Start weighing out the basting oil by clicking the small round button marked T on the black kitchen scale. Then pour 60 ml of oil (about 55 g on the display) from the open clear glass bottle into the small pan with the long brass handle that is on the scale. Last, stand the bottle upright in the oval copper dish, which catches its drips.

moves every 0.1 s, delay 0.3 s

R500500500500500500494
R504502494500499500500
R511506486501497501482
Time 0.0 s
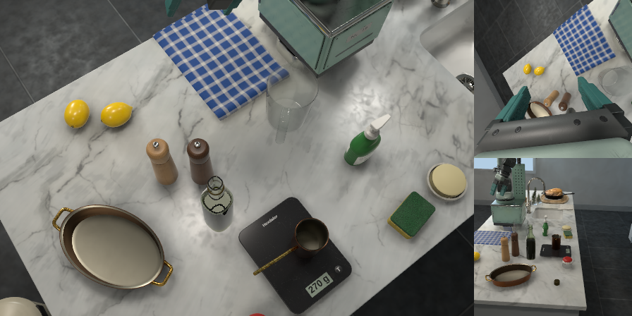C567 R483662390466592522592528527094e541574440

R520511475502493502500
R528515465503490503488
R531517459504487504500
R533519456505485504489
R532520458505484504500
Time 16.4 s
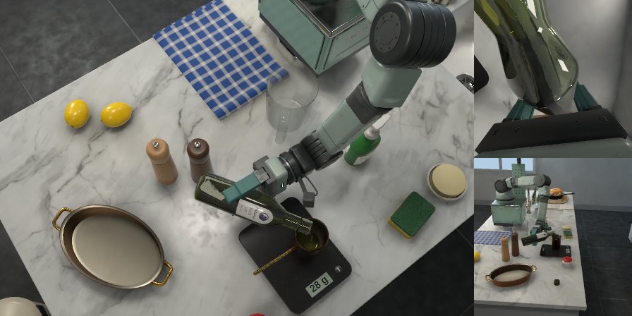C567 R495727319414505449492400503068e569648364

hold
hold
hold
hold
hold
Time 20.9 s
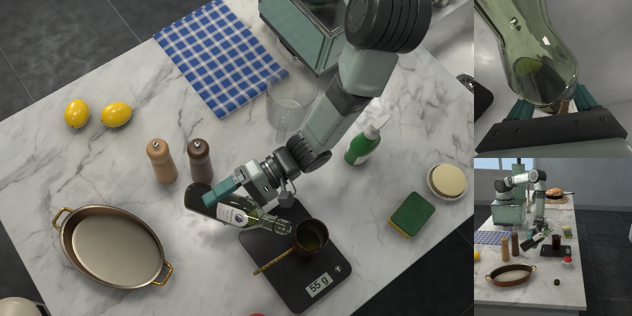C567 R484729315416531456455415528068e553635365

R474492494491510488500
R474491494490510488500
R475492494489510489500
R475493494489510489500
R475494494489509490500
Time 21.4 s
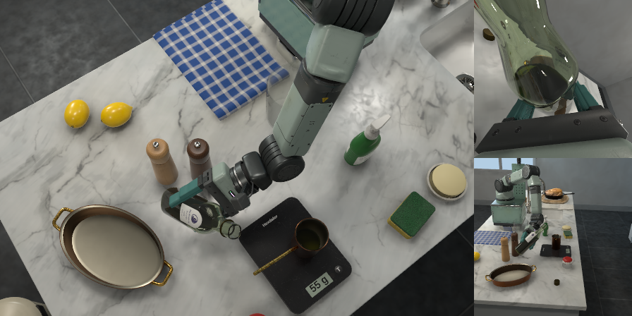C567 R470725312417544465444434550068e539629368

R475494494488509490500
R475494494488510490500
R474494494487510491500
R473495493487510492500
R471497493487510492500
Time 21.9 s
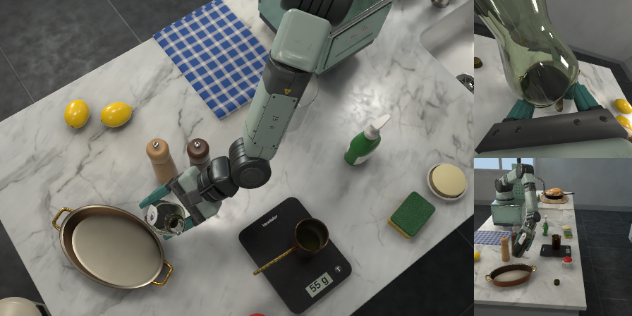C567 R456723309421553470444459572068e527627370

R468497492486510492500
R466499491486510492500
R464505489486510493500
R463511490487509494500
R473516493492505497500
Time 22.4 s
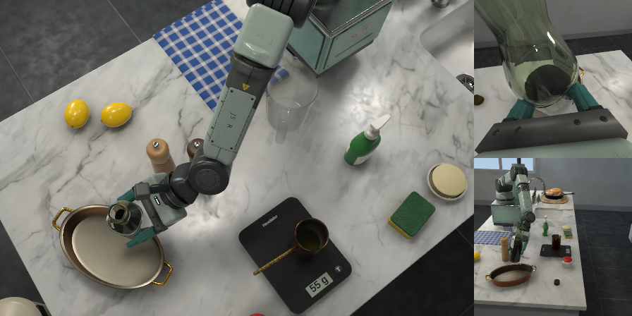C567 R440722305424558470455487588068e516631373

R485518496
R496512497
hold
R501498500
hold
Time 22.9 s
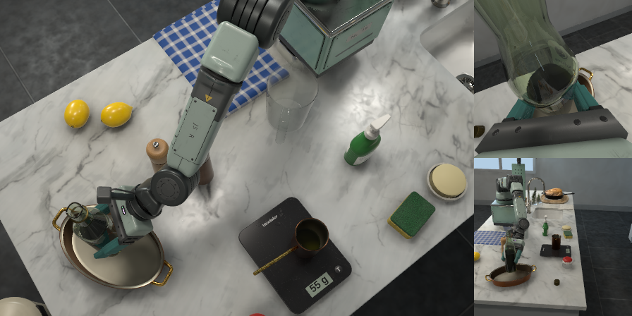C567 R428730302425558470463500593068e507644372

R501499500
hold
hold
R500507500
R500516500
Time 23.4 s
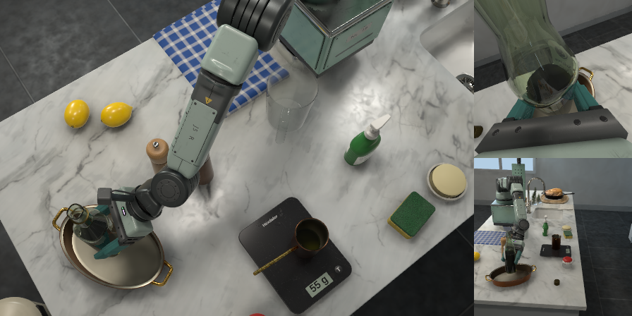C567 R428730302424558470463500593068e507644372

R501523500
R501522499
R501519499
R500511500
R500504500
